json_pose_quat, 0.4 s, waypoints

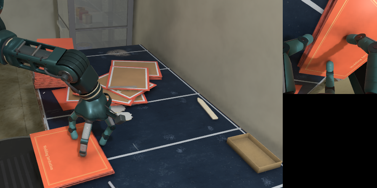R 216 -122 435, -18 1 -98, -98 4 18, 76, tips 0 -46 153, 40 23 153, -40 23 152. Camera -8 -776 972, 45 75 -48, 87 -49 6
{"arm": {"position": [0.216, -0.122, 0.435], "rotation": [0.060, 0.690, -0.719, -0.065], "gripper": 0.076, "thumb": [0.000, -0.046, 0.153], "index": [0.040, 0.023, 0.153], "middle": [-0.040, 0.023, 0.152]}}

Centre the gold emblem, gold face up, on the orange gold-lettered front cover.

{"arm": {"position": [0.229, -0.116, 0.458], "rotation": [0.061, 0.698, -0.711, -0.067], "thumb": [0.000, -0.047, 0.152]}}
